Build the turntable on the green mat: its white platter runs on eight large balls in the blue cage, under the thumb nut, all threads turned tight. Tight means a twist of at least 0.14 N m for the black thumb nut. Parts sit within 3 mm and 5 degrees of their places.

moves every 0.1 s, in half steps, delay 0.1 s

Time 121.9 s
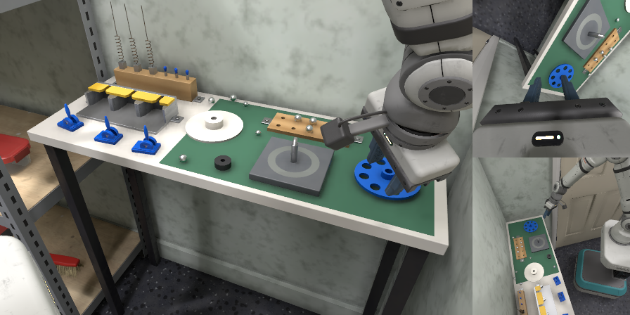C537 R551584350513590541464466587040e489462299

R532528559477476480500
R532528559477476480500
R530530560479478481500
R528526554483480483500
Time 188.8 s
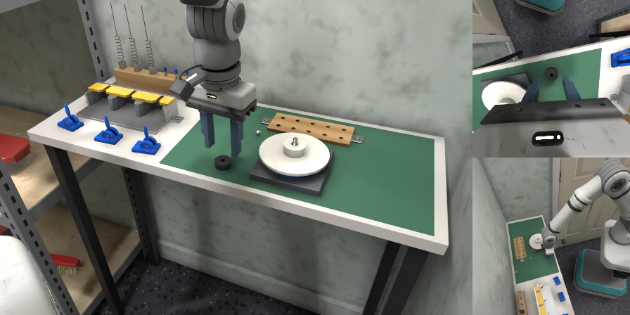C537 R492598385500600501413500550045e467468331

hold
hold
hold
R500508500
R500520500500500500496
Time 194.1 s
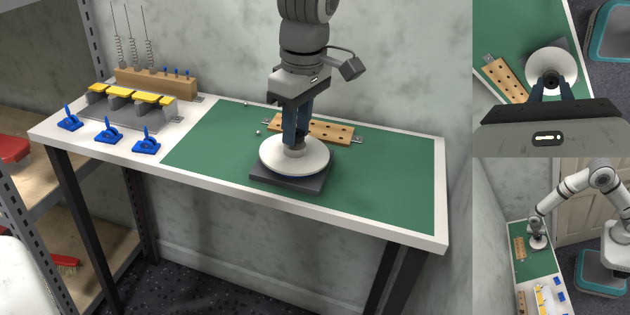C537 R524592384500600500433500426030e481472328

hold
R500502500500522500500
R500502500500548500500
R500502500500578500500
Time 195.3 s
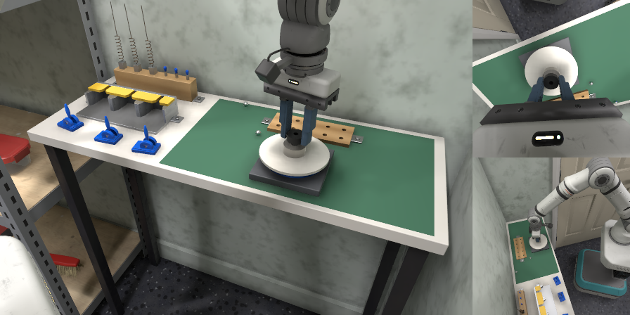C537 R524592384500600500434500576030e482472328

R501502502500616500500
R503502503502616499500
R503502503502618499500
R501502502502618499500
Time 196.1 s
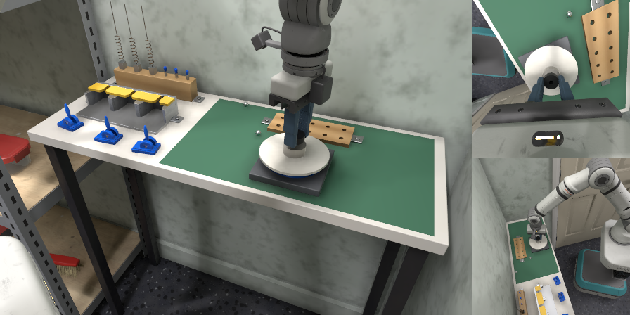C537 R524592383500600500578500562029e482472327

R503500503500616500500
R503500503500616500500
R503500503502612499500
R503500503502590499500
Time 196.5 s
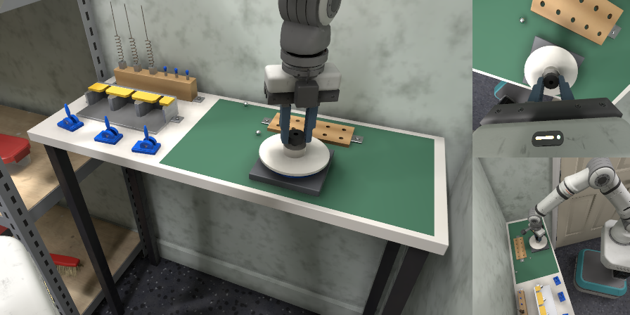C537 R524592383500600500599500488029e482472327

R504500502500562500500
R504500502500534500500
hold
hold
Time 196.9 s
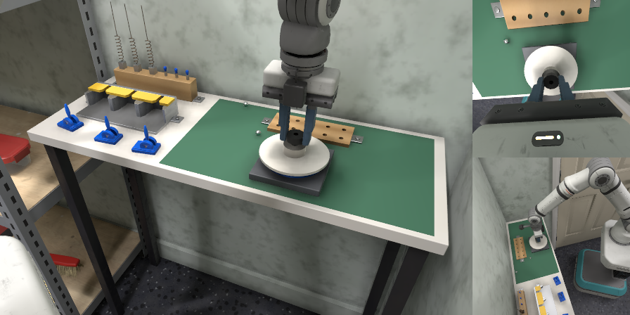C537 R524592383500600500592500460029e482472327

hold
R504500502500500500510
hold
hold
hold
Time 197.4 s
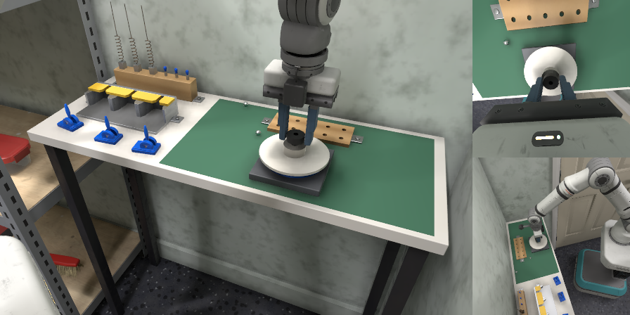C537 R524592383500600500592500460039e482472328

R500500500500482500500
R500500500500446500500
R500500500500414500500
R500500500500394500500
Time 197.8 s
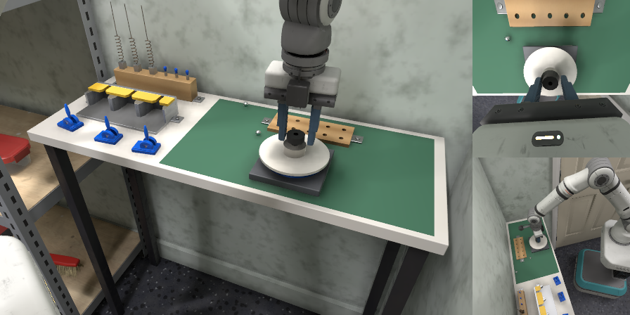C537 R524592383500600500599500483039e482472328

R500500500500386500500
R498500501500382500500
R498500501500382500500
R498500501500382500500
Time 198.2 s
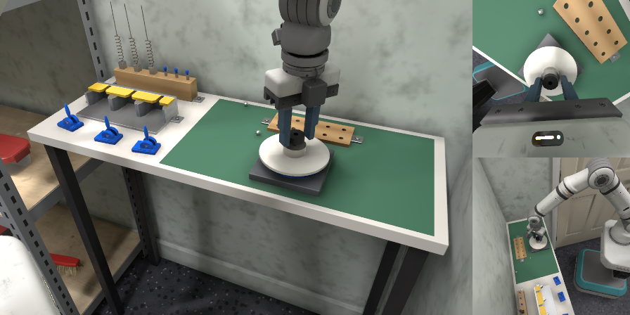C537 R524592384500600500581500559039e482472328

R500500500500382500500
R500500500500382500500
R500498500500382500500
R500500500500382500500
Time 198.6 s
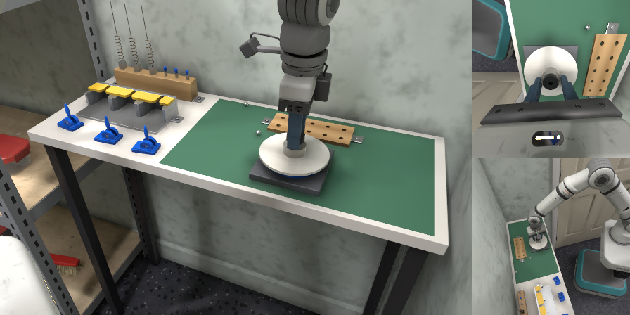C537 R524592384501600501511499599039e482472328

R500500500500382500500
R499500498498382501500
R499500498498382501500
R500500500500382500500
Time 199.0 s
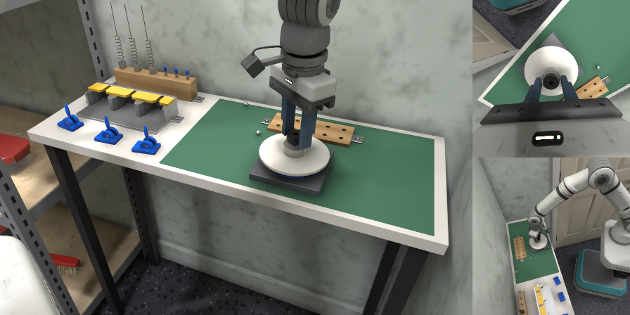C537 R524592384500600500434500575039e482472328

R500500500500382500500
R499500498500382500500
R499500498500382500500
R500500500500382500500
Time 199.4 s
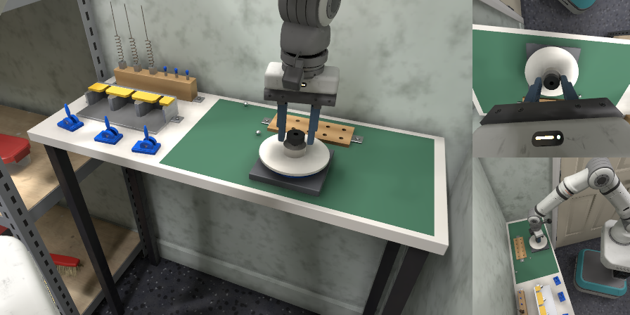C537 R524592384500600500400500502039e482472328

R500498500500382500500
R500500500500382500500
R500500500500382500500
R500500500500382500500
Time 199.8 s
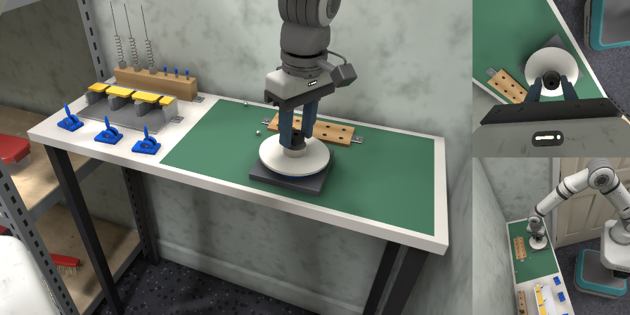C537 R524592384500600500431500428039e482472328

R500500500500382500500
R500500500500382500500
R500500500500398500500
R500498500500424500500
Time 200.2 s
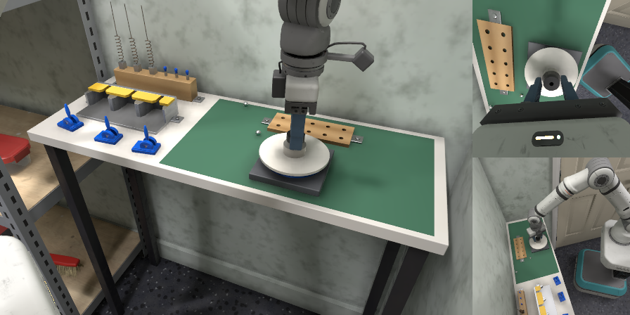C537 R524592384500600500506500400039e482473328

R500498500500456500500
R500500500500480500500
hold
hold
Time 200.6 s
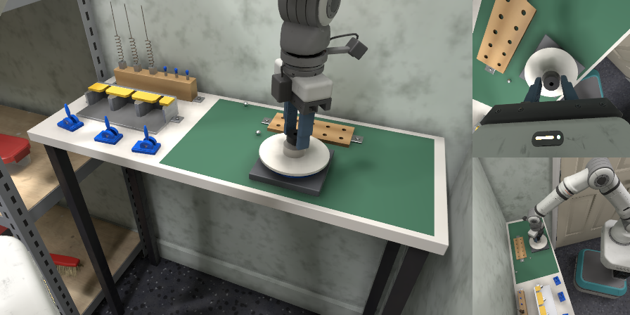C537 R524592384500600500534500406039e482473328

R499498498500502500479
hold
hold
R500500500
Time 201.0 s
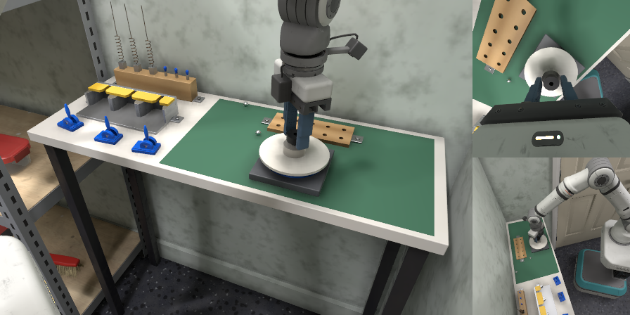C537 R524592384500600500533500406029e482472328

hold
hold
R500500500502518499500
R500500500502554499500
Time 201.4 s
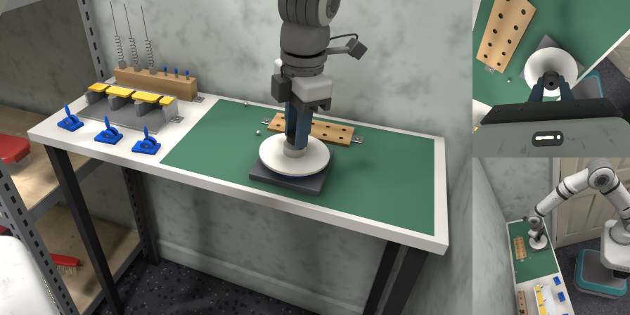C537 R524592384500600500529500404029e482472328

R500500500500588500500
R500500500500606500500
R500500500502614499500
R500500500502618499500
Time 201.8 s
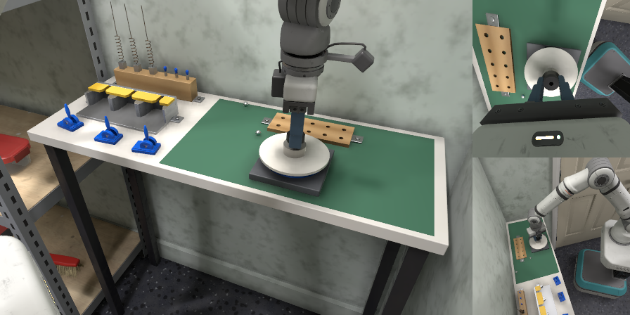C537 R524592384500600500462500408029e482472328

R501500502500618500500
R501500502500618500500
R501500502502618499500
R501500502500618500500
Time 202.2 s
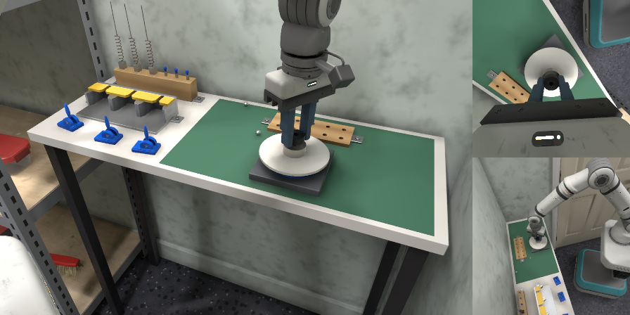C537 R524592383500600500406500466029e482472328

R501500502500618500500
R501500502499618498500
R501500502500618500500
R501500502500618500500
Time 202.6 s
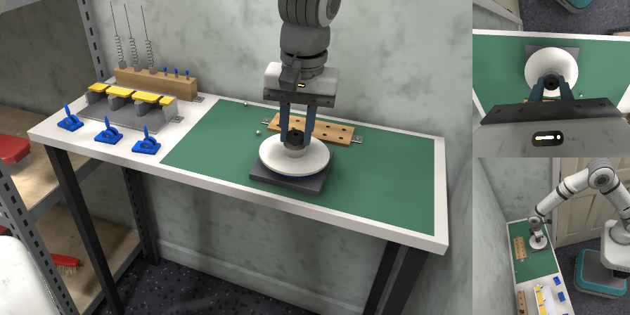C537 R524592383500600501411499546029e482472328

R501500502499618498500
R501500502500618500500
R503500500500618500500
R503500500500618500500
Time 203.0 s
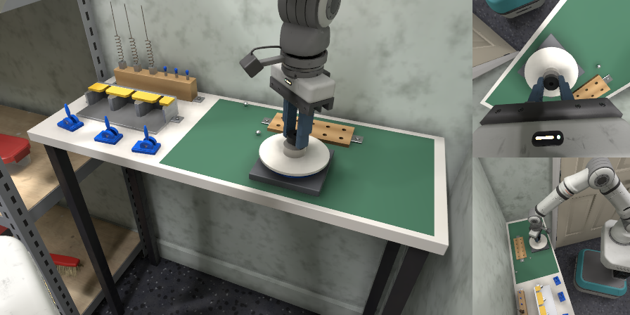C537 R524592384500600501474499597029e482472328

R503500500500618500500
R503500500500620500500
R503500500500618500500
R503500500500618500500
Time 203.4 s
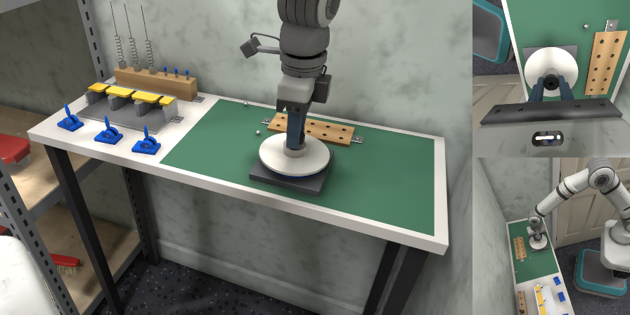C537 R524593384500600501554499584029e482472328

R503500500500618500500
R503500500500618500500
R502500499500618500500
R502500499500618500500
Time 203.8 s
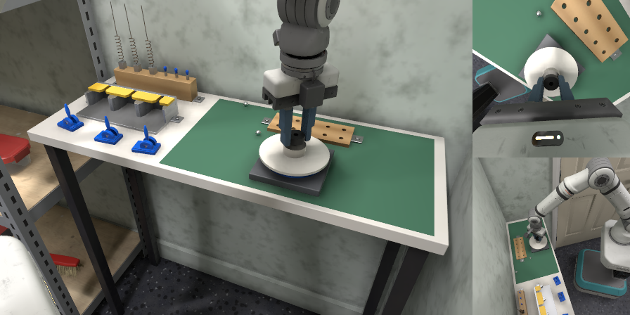C537 R524593384500600501599500517029e482472328

R502500499500604500500
R502500499500576500500
R502500499500546500500
hold
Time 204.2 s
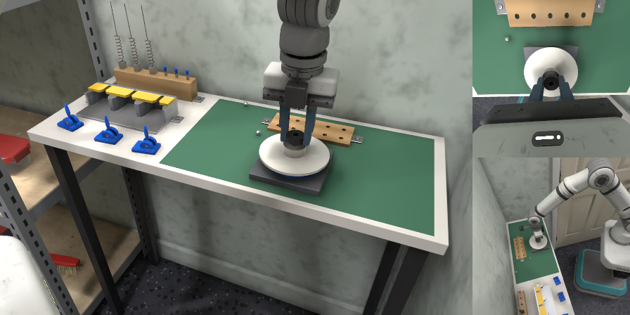C537 R524593384500600500592500461029e482472328

hold
hold
R502500499500500500510
hold
hold
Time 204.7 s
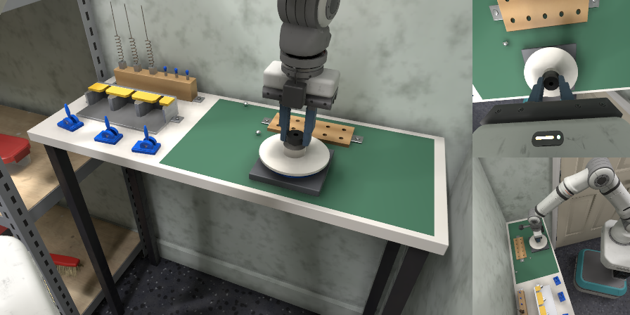C537 R524593384500600500591500459033e482472328

hold
R498500501500480500500
R498500501500446500500
R500500500500414500500
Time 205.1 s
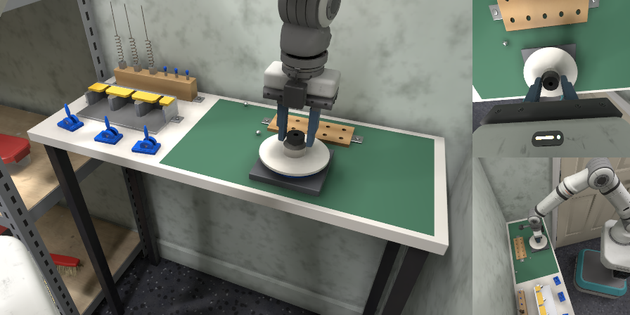C537 R524593384500600500595500467039e482473328

R500498500500394500500
R500498500500386500500
R500500500500382500500
R500500500500382500500
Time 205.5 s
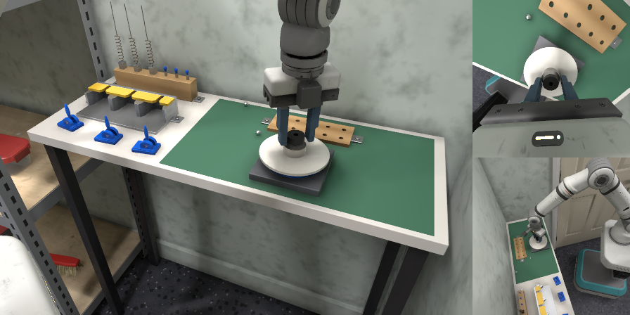C537 R524593384500600501592499540039e482472328

R500500500500382500500
R500498500500382500500
R499500498500382500500
R499500498500382500500
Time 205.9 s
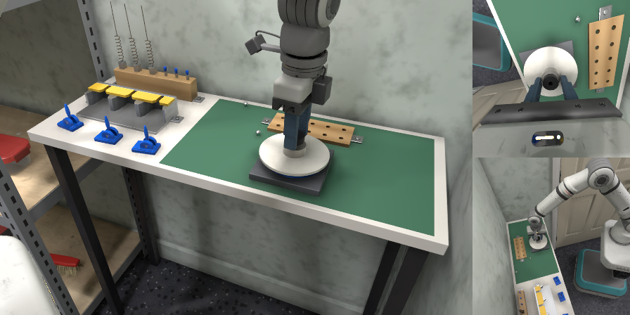C537 R524593384500600501532499595039e482472328

R500500500500382500500
R500498500500382500500
R500500500500382500500
R500500500500382500500
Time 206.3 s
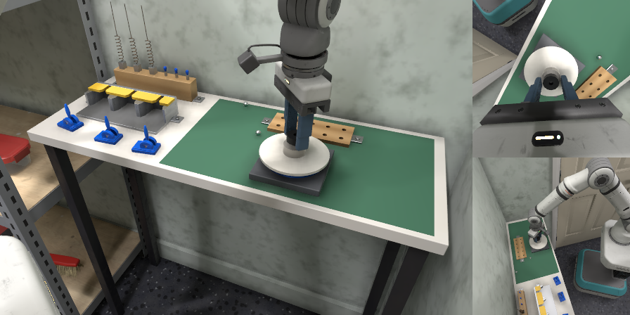C537 R524593384500600501452499588039e482472328

R500500500499382498500
R500500500499382498500
R499500498500382500500
R500500500500382500500
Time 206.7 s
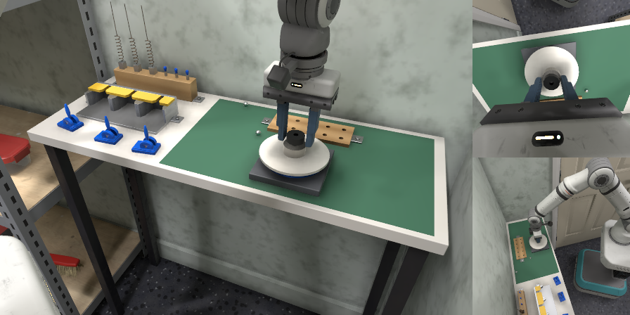C537 R524593384500600501401500514039e482472328

R500498500500382500500
R500498500500382500500
R500500500500382500500
R500500500500382500500
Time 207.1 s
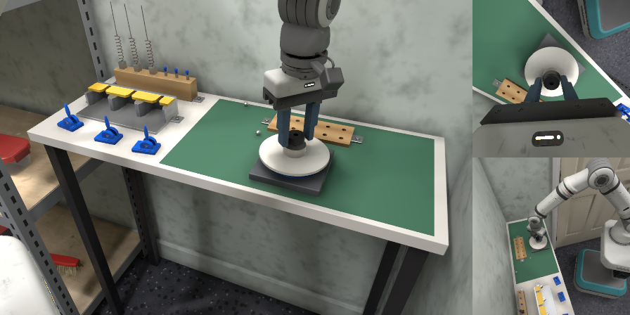C537 R524593384500600501417500444039e482473328

R500500500500382500500
R500498500500382500500
R499500498500382500500
R500500500500398500500
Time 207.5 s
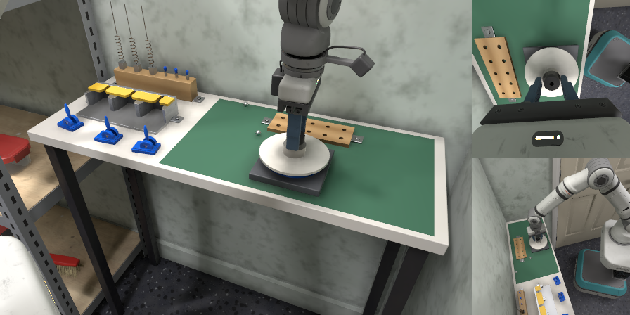C537 R524593384500600500495500400039e482473328

R500500500500424500500
R500498500500454500500
hold
hold
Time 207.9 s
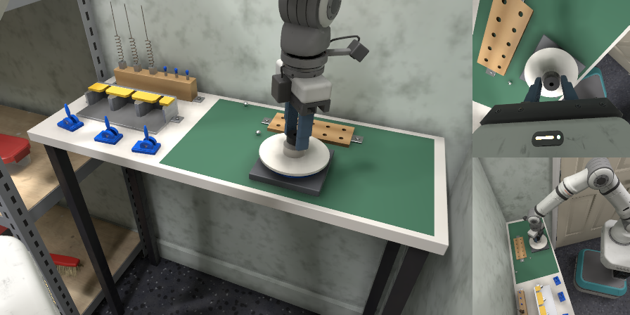C537 R524593384500600500532500405039e482473328

hold
R500500500502500499479
hold
R500500500500500500500
hold
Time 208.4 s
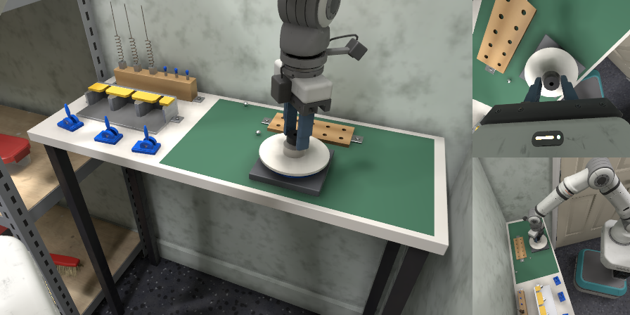C537 R524593384500600501533501405035e482472328

hold
R500500500
R500500500500518500500
R500500500500552500500
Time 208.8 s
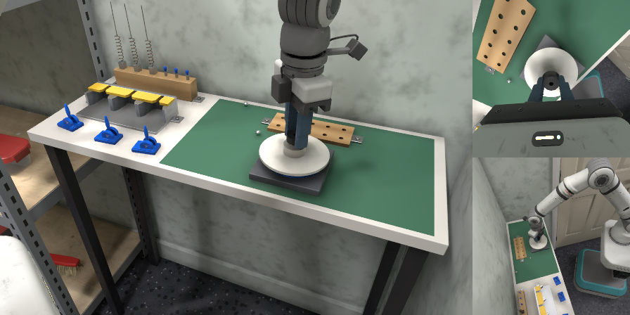C537 R524593384500600501532500405029e482472328

R500500500500584500500
R500500500500604500500
R500500500500614500500
R500500500500618500500
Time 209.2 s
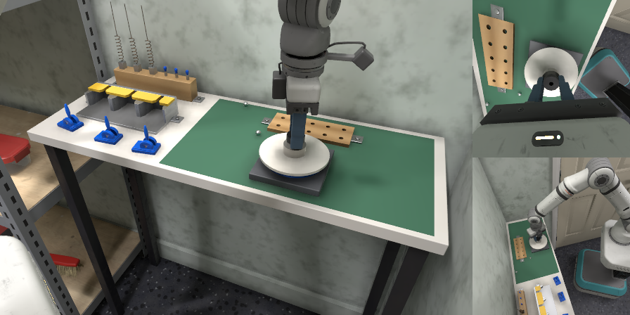C537 R524593384500600501472501404029e482472328

R500500500500618500500
R500500500500618500500
R501500502500618500500
R501500502500618500500
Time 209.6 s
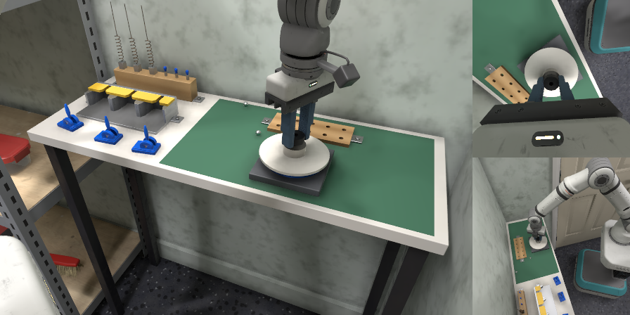C537 R524593383500600501410500456029e482472328

R501500502500618500500
R501500502500620500500
R501500502500620500500
R501500502500618500500
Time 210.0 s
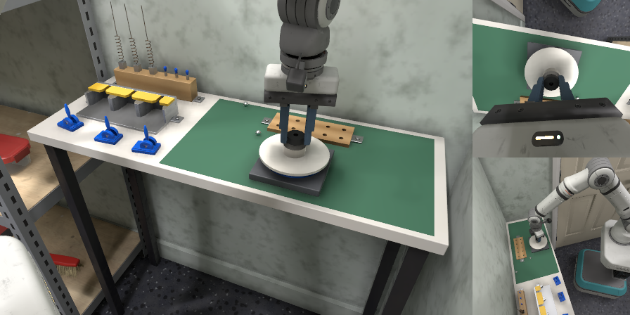C537 R524593383500600500407500537029e482472328

R501500502500618500500
R501500502500618500500
R501500502500618500500
R503500500500618500500
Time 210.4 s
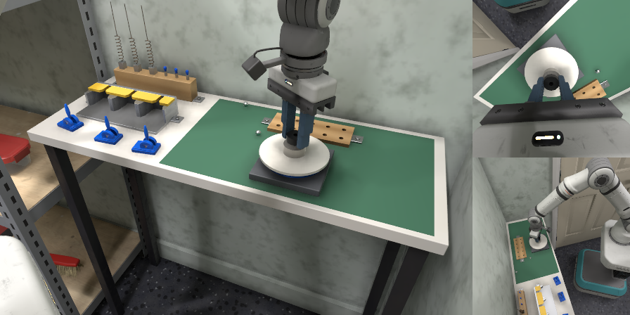C537 R524593384500600500464500593029e482473328

R503500500500618500500
R503500500500618500500
R503500500500618500500
R503500500500618500500
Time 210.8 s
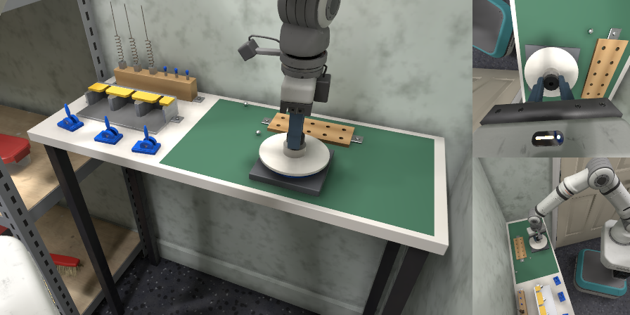C537 R524593384500600501544499590029e482472328

R503500500500618500500
R502500499500618500500
R502500499500618500500
R502500499500618500500
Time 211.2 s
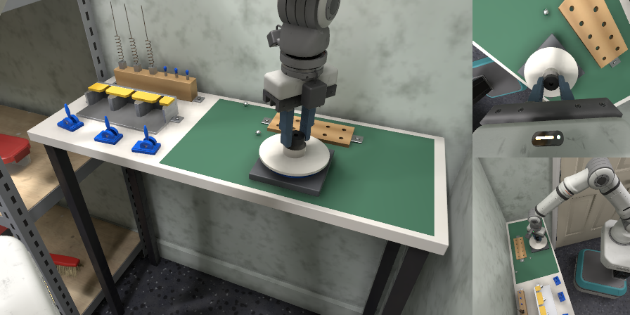C537 R524593384500600501596500528029e482472328

R502500499500604500500
R502500499500576500500
R502500499500546500500
hold
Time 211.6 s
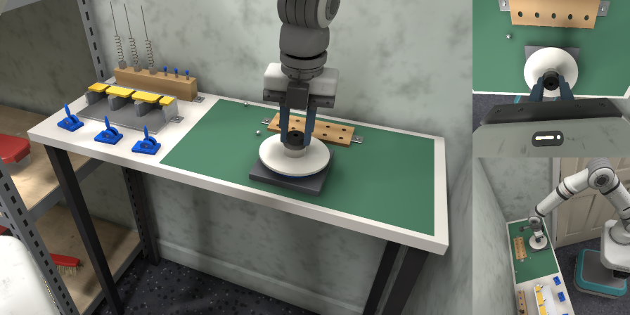C537 R524593384500600501594500465029e482472328

hold
R500500500500500500500
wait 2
R500500500500500500510
hold
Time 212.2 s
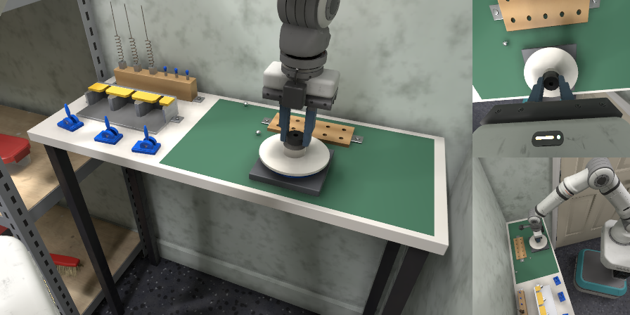C537 R524593384500600501592500460029e482473328

hold
hold
hold
hold
R500500500500480500500
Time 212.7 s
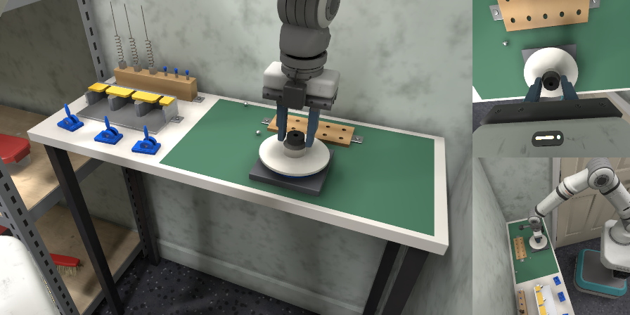C537 R524593384500600501592500460039e482473328

R500500500500444500500
R500500500500412500500
R500500500500394500500
R502498499500386500500
